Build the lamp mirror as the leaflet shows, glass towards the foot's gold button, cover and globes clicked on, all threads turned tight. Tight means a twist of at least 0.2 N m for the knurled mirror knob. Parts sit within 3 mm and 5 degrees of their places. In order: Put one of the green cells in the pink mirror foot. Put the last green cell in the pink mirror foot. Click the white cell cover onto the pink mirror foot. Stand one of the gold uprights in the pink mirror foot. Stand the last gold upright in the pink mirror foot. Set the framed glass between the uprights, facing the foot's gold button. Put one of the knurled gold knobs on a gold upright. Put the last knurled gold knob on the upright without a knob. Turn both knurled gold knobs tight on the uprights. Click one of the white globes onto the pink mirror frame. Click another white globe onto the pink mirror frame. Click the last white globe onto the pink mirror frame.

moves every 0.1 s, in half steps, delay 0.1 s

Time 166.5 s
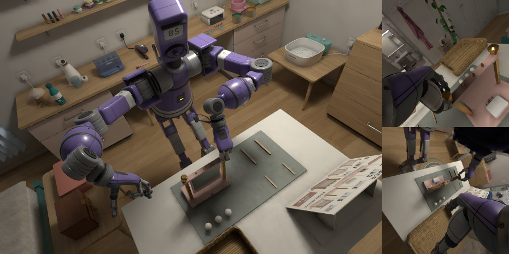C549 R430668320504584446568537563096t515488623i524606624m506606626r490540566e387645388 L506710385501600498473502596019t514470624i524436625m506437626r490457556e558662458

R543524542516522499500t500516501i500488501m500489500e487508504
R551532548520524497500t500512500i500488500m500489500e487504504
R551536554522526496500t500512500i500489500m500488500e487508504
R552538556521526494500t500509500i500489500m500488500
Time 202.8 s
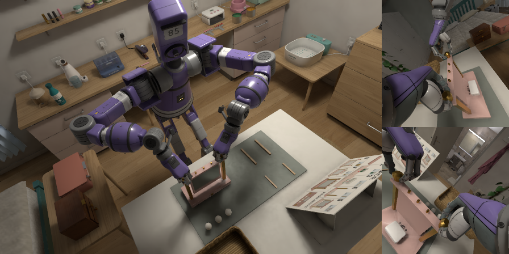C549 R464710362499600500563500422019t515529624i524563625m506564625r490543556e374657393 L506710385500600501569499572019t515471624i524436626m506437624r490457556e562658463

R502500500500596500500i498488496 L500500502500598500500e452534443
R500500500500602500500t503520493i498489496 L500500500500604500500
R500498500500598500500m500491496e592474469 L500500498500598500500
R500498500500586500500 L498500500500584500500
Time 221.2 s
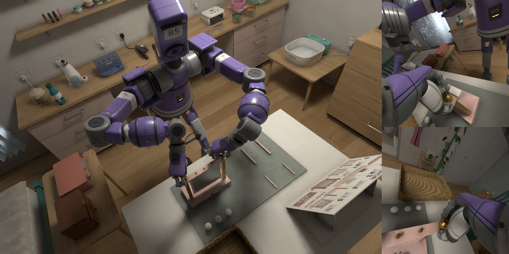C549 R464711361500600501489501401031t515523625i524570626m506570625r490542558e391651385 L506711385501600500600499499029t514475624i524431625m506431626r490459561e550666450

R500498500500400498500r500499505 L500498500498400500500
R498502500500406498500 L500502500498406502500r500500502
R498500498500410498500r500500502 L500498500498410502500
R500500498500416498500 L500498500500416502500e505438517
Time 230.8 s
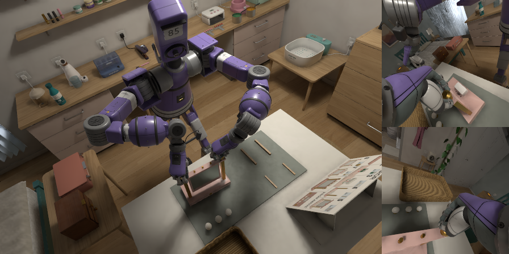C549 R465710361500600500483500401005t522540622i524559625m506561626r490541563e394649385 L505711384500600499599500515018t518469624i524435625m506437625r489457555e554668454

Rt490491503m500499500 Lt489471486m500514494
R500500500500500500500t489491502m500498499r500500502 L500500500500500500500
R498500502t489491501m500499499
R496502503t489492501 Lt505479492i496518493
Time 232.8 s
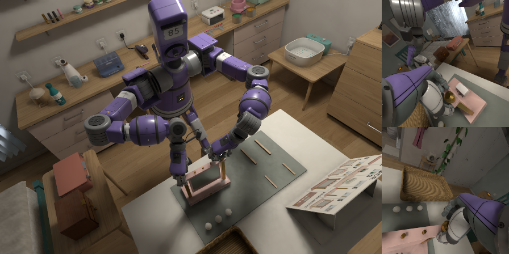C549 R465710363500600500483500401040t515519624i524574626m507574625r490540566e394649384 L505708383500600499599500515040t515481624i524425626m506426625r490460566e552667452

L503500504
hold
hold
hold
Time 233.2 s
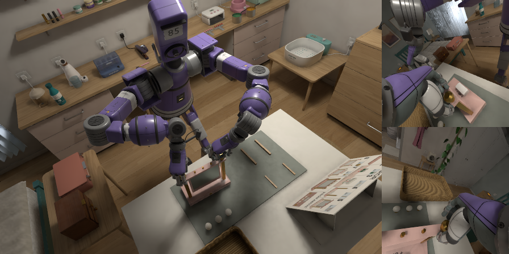C549 R464710363500600500483500401040t515519624i524574626m507574625r490540566e394649384 L505708383500600499599500515040t515481624i524425626m506426625r490460566e553667453

hold
hold
L500502498
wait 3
R496500503t500504500i500496500m500496500 L500502502t500496500i500504500m500504500
R492502503500498500500i499497500m500498500 L501506504t500495499i500504499m500502499
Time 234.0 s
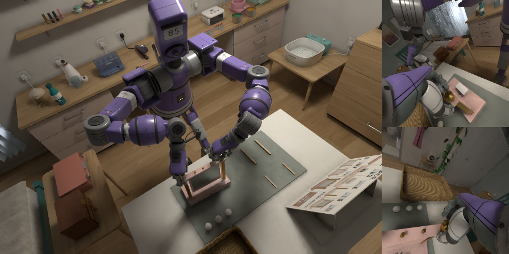C549 R464710363500600500483500401040t515519624i524574626m507574625r490540566e394649384 L505709383500600500599500515040t515481624i524425626m506426625r490460566e553667453

R490502504500488500500t501515497i499492498m499493498r500500498 L499508504t501485497i499509498m500507498r500499498
R490502504500472500500t500502500i500498500m500499500r500500501 L499508504t500499500i500502500m500501500r500499500
R492500501500446500500t501510498i500494499m500494499r500500499 Lt500490498i499506499m500505499r500500499
R496500499500422500500t499494501i500503501m500502501r500500501e425520535 Lt499506501i500497501m500498501r500501501
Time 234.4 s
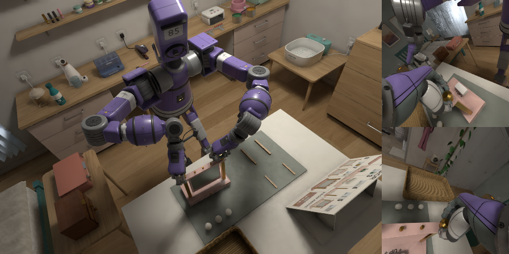C549 R463710364500600500493500400024t516529623i523568625m506569624r490540565e390650386 L505710384500600499599500515025t516472623i523432625m506431624r490459565e553668453

R498500500500408500500 L498500500t499505501
R500500500500404500500t499493501 Lt499507501r500500501
R500500500500414498500t500498500 Lt500502501
R500498498500430498500
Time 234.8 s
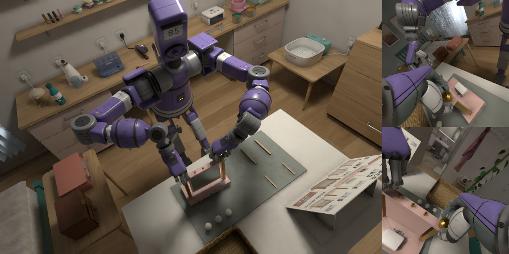C549 R462711364499600500553501415032t515523624i523570626m506570625r490540566e374655393 L505710384500600499599500515032t515476624i523430626m506430625r490460566e553668453

R502498498500454498500
R502500498500476498500
R500500500500490500500
hold
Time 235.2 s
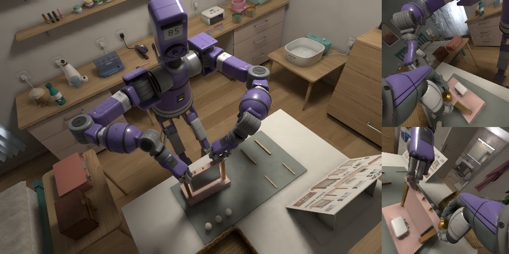C549 R462710363500600500580500439032t515523624i523570626m506571625r490540566e370658396 L505710384500600499599500515032t515477625i523430626m506429625r490460566e553668453

hold
hold
R500502500t500505500i500495500m500495500 L500500500502500502500t500493500i500506500m500504501
R500502500502500500500t500510500m500490500
Ri500494500m500495500 L498502500t500494500i500506500m500505500
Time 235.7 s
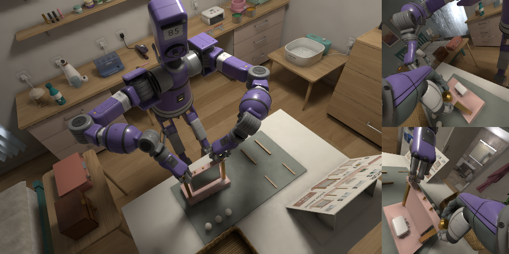C549 R462710363500600500580500441030t515524624i523569626m506569625r490540566e370658396 L505710384500600500599500515030t515475625i523431626m506430625r490460566e553668453

R500500500500502500500t500498500i500494500m501500500 Lt501494498i500503499m500503498
Rt501505498i500497499m500496498 Lt502482494i499509497m500508496r500500498
R500502500500504500500t502518494i499493497m500490496r500500498 L500500500t503471488i498514495m500512494r500500497
R500500500500508500500t503526491i499491496m499487495r500500497 Lt503468487i498516495m499513495r500500497
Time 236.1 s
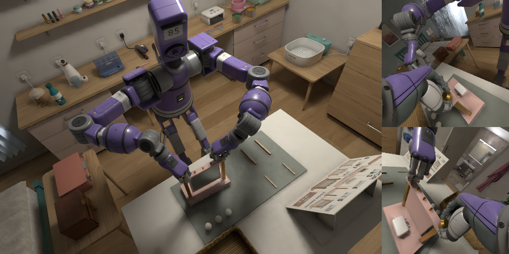C549 R462710364500600500580500440022t515527624i524564626m507565625r490540566e370658396 L505711384500600501599500515020t515470624i524435625m506435624r490460566e553668453

R500500500500514500500t502524492r500500497 Lt503471489i498515495r500500497
R500500500500520500500i499491497r500500497 Lt502476491i498513496m500510497r500500497
R500500500500526500500t503523493r500500497e509490492 Lt503477492i498512496m500508497r500500497
R500500500500530500500r500500497 Lt502480493i498511497m500507497r500500497
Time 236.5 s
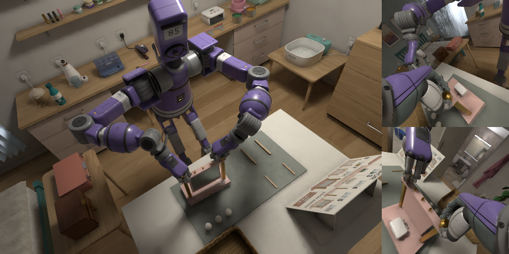C549 R462711364500600500574500433019t514530624i524563625m506564625r490540562e370658396 L505710384500600501599500516019t515470624i524436625m505436624r490460561e553668453

R500500500500532500500t505524492i498490497m500487495r500500497 Lt502481494i498510497m500507498r500499497
R500500500500532500500t507527490i497489497m499485494r500501497 Lt502482494i499509497m500506498r500499497
R500500500500530500500t509530488i497488496m499483493 Lt502483495
R500500500500524500500t511532487i497488496m499482492r500501498 Lt502484495m500506498r500499499
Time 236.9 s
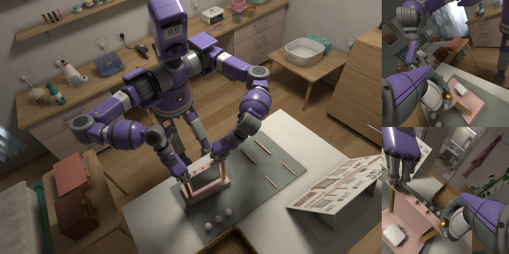C549 R463711364500600500557500418018t510530624i524562625m507565625r490541558e373656394 L505710384500600500599500516019t515470624i524435625m506436625r490459557e553668453

R500500498500522500500r500501498
R500500498500518502500t513532487 Lt502483495r500499499
R498500498500512502500t515532486r500501499
R498500498500506500500 Lt502482494i498510497r500499499
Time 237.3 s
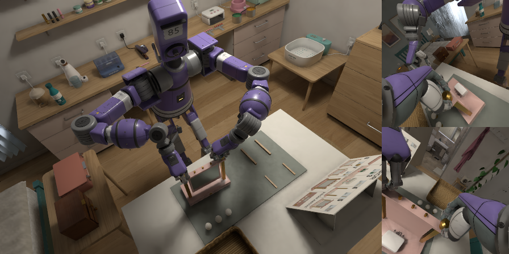C549 R463711364500600500544500410017t508530623i524561625m507565625r490542556e376655392 L505710384500600500599500516019t515470624i524435625m506436625r490458556e553668453

R498500500500504500500
Rt517532486m498481491
hold
Rt514525491i498491497m498485494 Lt501486496i499508498m500505498
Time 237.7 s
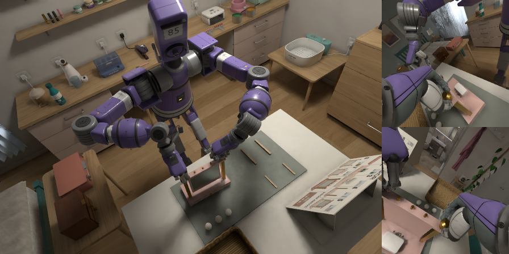C549 R463711364500600500542500409017t508531623i524561625m507565625r490543556e377655392 L505710384500600500599500516019t515470624i524435625m506436625r490457555e553668453

Rt505509498i499497499m499495498 Lt500495499i500503500m500502500
Rt499500500i500501500m501500500 Lt500501500i500499500m500499500
Rt499499500i500501500m501501500 Lt500501500i500499500m500499500
Rt500499500i500501500m501502500 Lt500501500i500498500m500498500
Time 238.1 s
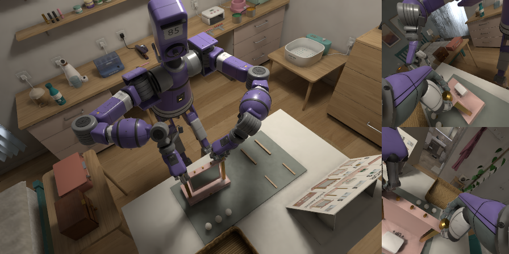C549 R463710364500600500541500409021t508529624i524563625m507566626r490543556e377655392 L505710384500600500599500515022t515472625i524434626m506435625r490457555e553668453

Rt500498500i500502500m500502500 Lt500502500i500498500m500497500
R500500500t501494500i500505500m500505500r500499502 Lt500506500i500495500m500495500r500501502
Rt504494500i499508500m499505500r500499505 Lr500501505
Rt505496500i499506500m499503499r500499505 Lr500501505
Rt505499500i500503500r500499506 Lt500501500r500501505
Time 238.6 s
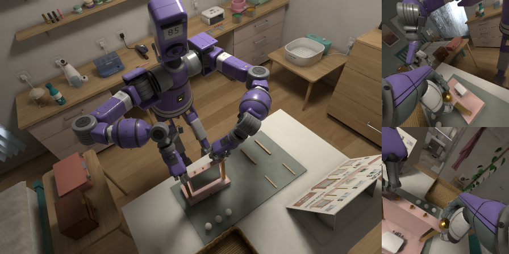C549 R463711364500600500541500409032t510523624i524569625m507571626r490542558e377655392 L505710384500600500599500515032t515477625i524429626m506430625r490458558e553668453

Rm500499500r500499505 Lr500501505
Rr500499504 Lm501500500r500501505
Lr500501503
Rr500500501
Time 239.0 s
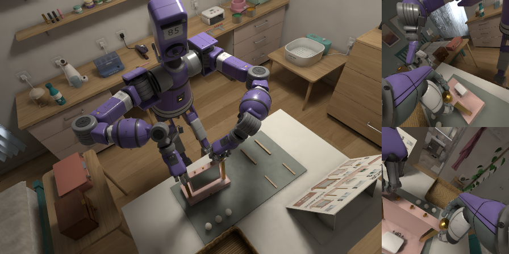C549 R463711364500600500541500409034t514522624i524571625m507571625r490540565e377655392 L505710384500600500599500515034t515478625i524429626m506429625r490459564e553668453

Rr500500501
Re500490502 Le500500498
Re501478504
Re505472503
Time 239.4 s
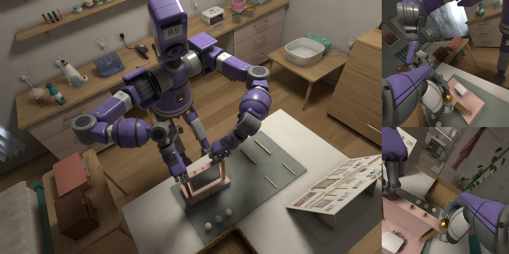C549 R463711364500600500541500409034t514522624i524571625m507571625r490540566e377654392 L505710384500600501599500515034t515478625i524429626m507429625r490460566e553668453

Re505464505
Re507462505
Re509458507
Re511456506
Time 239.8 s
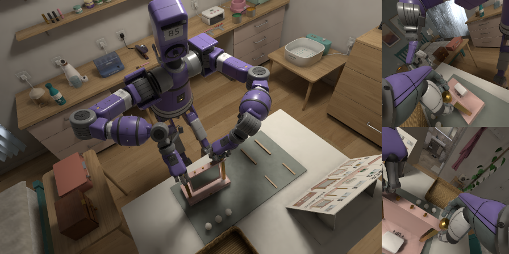C549 R463710364500600500541500409034t514522624i524571625m507571625r490540566e378647393 L505710384500600500599500515034t515478625i524429626m507429625r490460566e553668453

Re513454508
Re511466506
hold
hold
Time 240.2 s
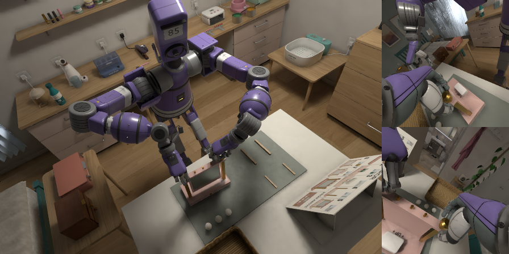C549 R463711364500600500541500409034t514522624i524572625m507571625r490540566e380639394 L505711384500600501599500515034t515478625i524429626m507429625r490460566e553668453

hold
R500478500t501498501i500502500m500503500 L500478500
R504456497t501492501i500508500m500508500e491502506 L503458504
R523450494500506500500e515498491 L514450514493496497500
R547462488502512502500t500495500e549492476 L531456527487494496500
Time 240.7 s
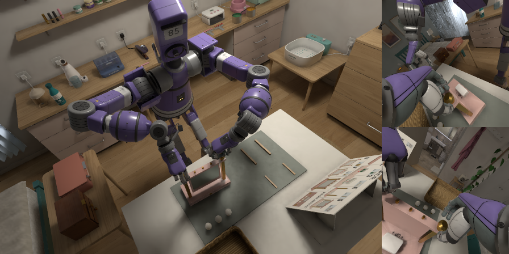C549 R463706363500600500541500409040t515519625i524575625m507575625r490540566e380638395 L505706384500600500599500515034t515478625i524429626m507429625r490460566e553666453

R573494478504514501500e581498460 L552472544483492495500
R586528468505516503500e601520451 L569494560481490493500
R585550462504516501500e602532453 L575506563481490493500e565502603
R575564461506516501500 L575518563481490493500e556508604
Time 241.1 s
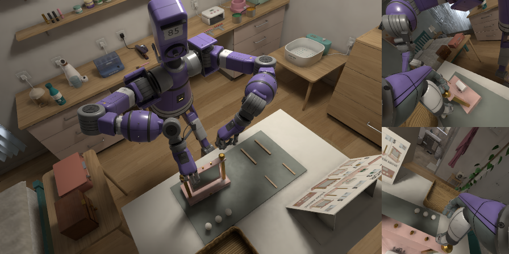C549 R476704359499600503532503405049t515515625i524579625m507579625r490540566e395639387 L515700393505599488598498522034t515478625i524429626m507429625r490460566e565663467

R567570461506516501500 L574520559480490491500
R560578460506514501500 L574528559482490491500
R556580458506514501500 L574528557482490491500
R552586459506514501500e582544493 L574534555482490491500
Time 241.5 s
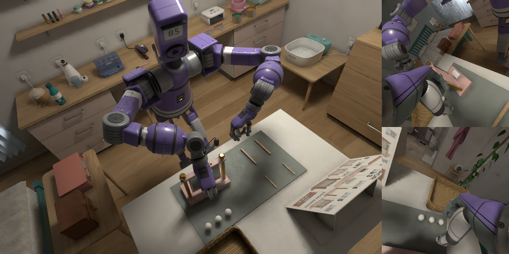C549 R491719351498600509520509403050t515515625i524579625m507579625r490540566e415646381 L532704405512596474595496529034t515478625i524429626m507429625r490460566e575666490

R548590462508514501500 L572534555482490491500
R545586464508512501500 L565532550484492490500
R535588468510512500500 L553528542487494492500
R526578475508510499500 L537520528491494493500
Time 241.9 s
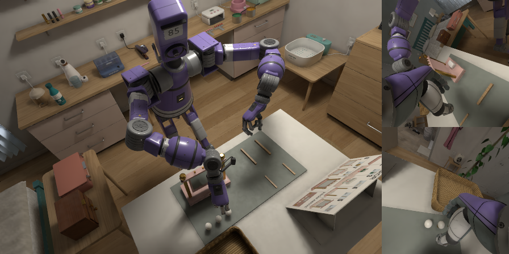C549 R502737343498599517510517402050t515515625i524579625m507579625r490540566e432658380 L547711416521591463593494537034t515478625i524429626m507429625r490460566e577670511

R514562486504506499500 L519510515495496497500
R505546495
R502524498 L500500500
hold
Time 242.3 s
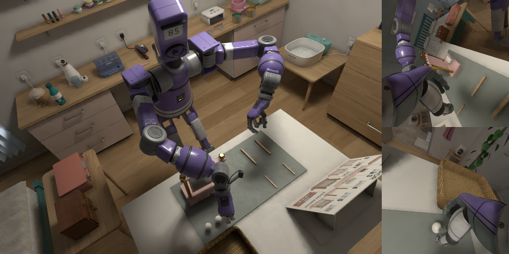C549 R506751341499598521506521402050t515515625i524579625m507579625r490540566e440669382 L553714420524588460592493540034t515478625i524429626m507429625r490460566e577670518

hold
hold
hold
R498520502t500507500i500495500m500495500e507504503
R499540504
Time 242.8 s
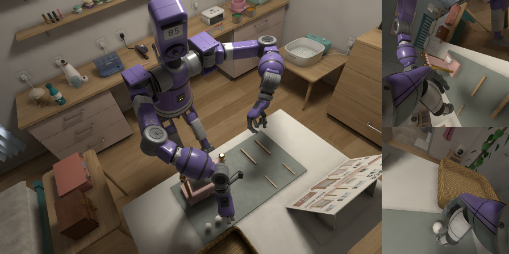C549 R506752341499598521506521402050t515515625i524579625m507579625r490540566e441670382 L552714420524588460592493540034t515478625i524429626m507429625r490460566e577671518

R501544506t500506500i500495500m500495500
R501534504t500505500i500495500m500495500
R500518502t500504500i500495500m500495500
Rt500504500i500495500m500495500
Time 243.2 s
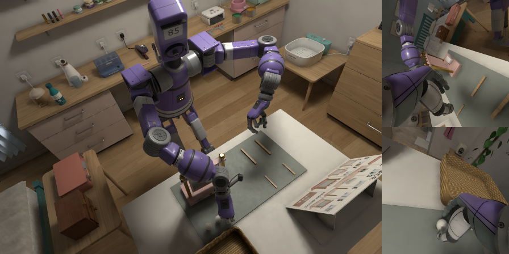C549 R506760341499598521506521402036t515522625i524573625m507573625r490540566e443674383 L553714420524588460592493540034t515478625i524429626m507429625r490460566e577670518

Rt500505500i500495500m500495500
Rt500505500i500495500m500495500
Rt500505500i500495500m500495500
Rt499500500i500495500m500499500
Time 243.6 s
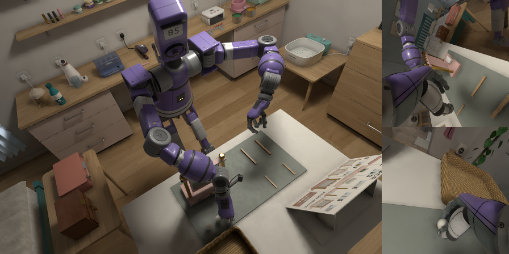C549 R506760342499598521506521402024t515527625i524567625m507566626r490540566e443674383 L552714420524588460592493540034t515478625i524429626m507429625r490460566e577670518

Rt500506498i499499499m500497498
Rt501514496i499496498m499494497r500500497
Rt502521493i499493497m499491496
Rt502521494i499491498r500500497
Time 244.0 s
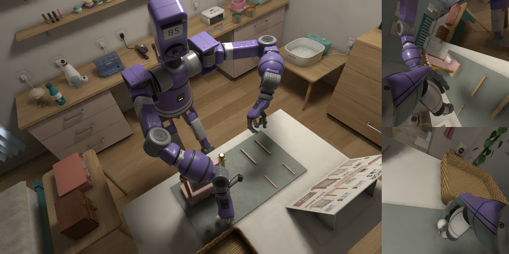C549 R506760341499598521506521402022t515528624i524565625m506565625r490540565e443674383 L552714420524588460592493540034t515478625i524429626m507429625r490460566e577670518

Rt502519494m500490497r500500497
Rr500500497
Ri498490497m500490496r500500497
R500500500t501518494r500500497
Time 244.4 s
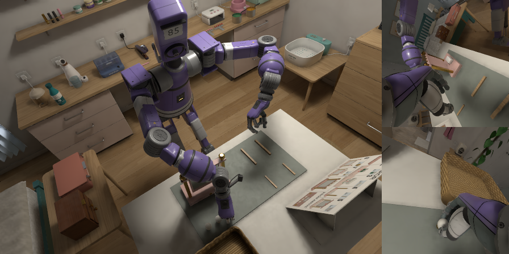C549 R506760342499598521506521402020t516530624i524565625m506565625r490540561e443674383 L552714420524588460592493540034t515478625i524429626m507429625r490460566e577670518

R500496500
R498474502500504500500r500501498
R497448507500508500500
R492424515500514498500e478444489
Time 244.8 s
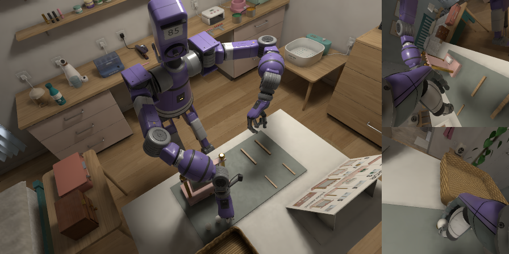C549 R506758342499598520504521402020t516530624i524565625m506565625r490541558e442673383 L553714420524588460592493540034t515478625i524429626m507429625r490460566e577670518

R486408527498522498500r500501499
R481400535498526500500
R480400540500526500500
R481402544500528500500r500501499e476432504
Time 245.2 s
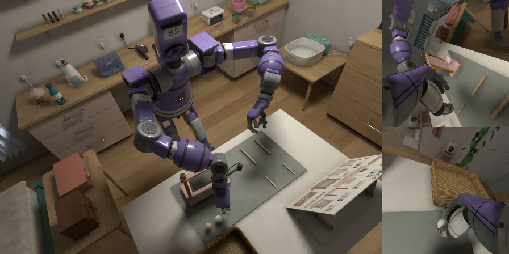C549 R503740347503598519491519402020t516530624i523565625m506565625r490542557e436660381 L552714420524588460592493539034t515478625i524429626m507429625r490460566e577671518

R481400546500530500500
R481402548500530502500
R482404552502530502500
R481408558502530502500e488444516
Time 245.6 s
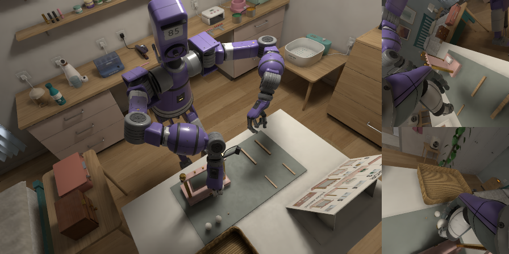C549 R500719356507598517471518406020t516530624i523565625m506565625r490543556e431647382 L552714420524588460592493539034t515478625i524429626m507429625r490460566e577671518

R480414564502530502500
R477428573504528501500
R476450575504528501500
R481482558504522501500
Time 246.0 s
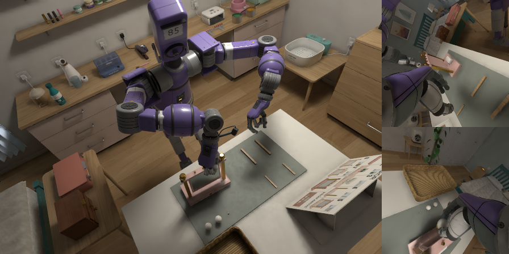C549 R495702370511598516451519415020t516530624i523565625m506565625r490543556e428636385 L553714420524588460592493540034t515478625i524429626m507429625r490460566e577670518

R487512534502514502500
R494518515
hold
hold
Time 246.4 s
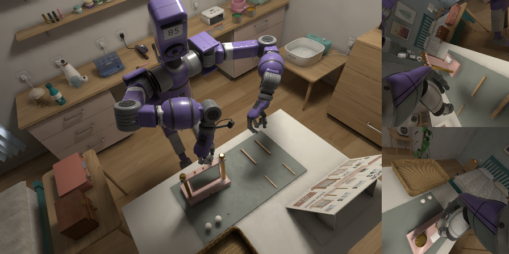C549 R492701378512598516442520421020t516530624i523565625m506565625r490543556e428635385 L552714420524588460592493540034t515478625i524429626m507429625r490460566e577670518

R500500500
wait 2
R500504500
R500508500500502498500
R498510500499502496500e496498501
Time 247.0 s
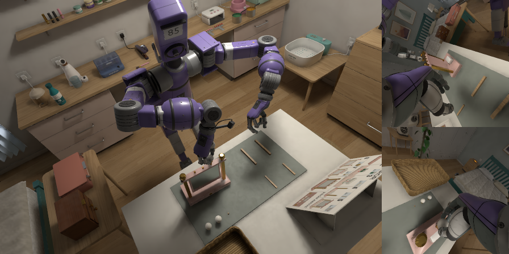C549 R492701378512598516442520421020t516530624i523565625m506565625r490543556e428635385 L552714420524588460592493540034t515478625i524429626m507429625r490460566e577670518

R498512500497500496500
R500512502
R500512500
R500512500
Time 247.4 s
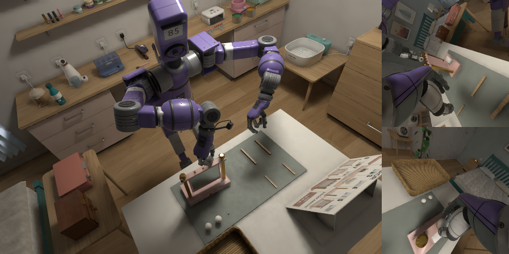C549 R492704378514598515442520421020t516530624i523565625m506565625r490543556e427635385 L552714420524588460592493540034t515478625i524429626m507429625r490460566e577671518

R500512500
R500498500
Rt500520494i499492498m500492498
hold
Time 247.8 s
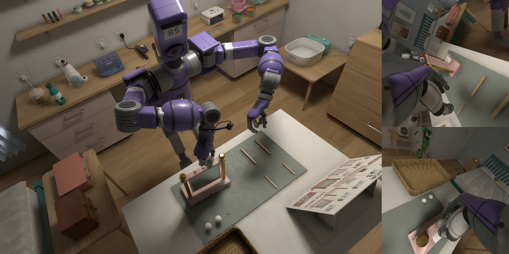C549 R492704378514598515442520421020t515528624i523564625m506564624r490543556e428636385 L552714420524588460592493540034t515478625i524429626m507429625r490460566e577671518

hold
hold
hold
R500490500t503518494m499490495
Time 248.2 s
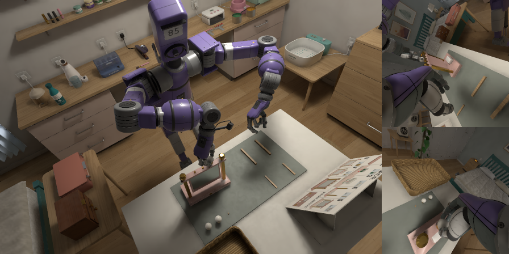C549 R492704378514598515442520421020t514530624i524565625m507565626r490543556e427636385 L552714420524588460592493540034t515478625i524429626m507429625r490460566e577671518

R498482502500502500500
R498484502
hold
hold
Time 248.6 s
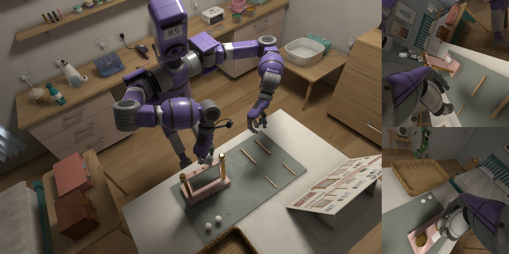C549 R492702378514598515441520422018t514531624i524564625m506565625r490543556e427635385 L552714420524588460592493540034t515478625i524429626m507429625r490460566e577671518

hold
hold
R500504500500500498500
R500508498499500494500
R500510498499500492500
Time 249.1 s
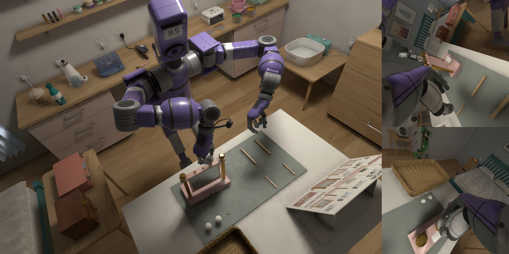C549 R492702378515598515442521421018t514531623i524564625m506565625r490543556e427635385 L553714420524588460592493540034t515478625i524429626m507429625r490460566e577671518

R498512500
R500512500500500498500t503516495i499491497m500490496
R500512500
R500500500
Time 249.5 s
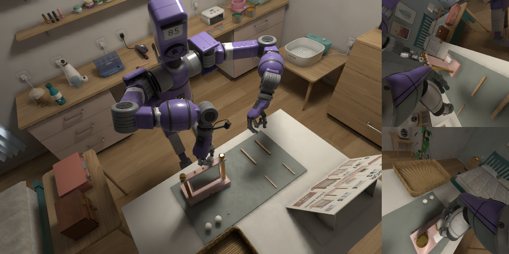C549 R492704378519597514442522421018t515531624i524563625m506564625r490543556e425636385 L552714420524588460592493540034t515478625i524429626m507429625r490460566e577670518

hold
hold
hold
hold
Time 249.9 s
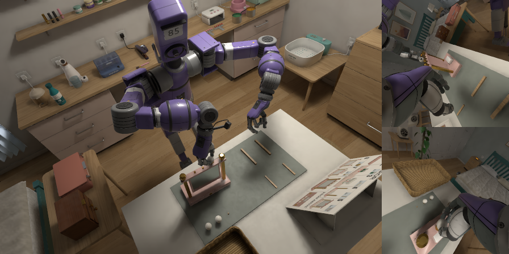C549 R492703378518597514442522421018t515531624i524563625m506564625r490543556e425636385 L552714420524588460592493540034t515478625i524429626m507429625r490460566e577671518

hold
R500490500
R500480500
R500484500
hold
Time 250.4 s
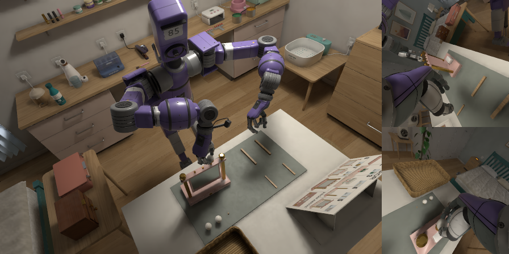C549 R492701378518597514442522421018t515531624i524563625m506564625r490543556e425635385 L552714420524588460592493540034t515478625i524429626m507429625r490460566e577671518

R500500500
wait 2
R498502500502500498500
R498508500501502494500
R496512501501502492500
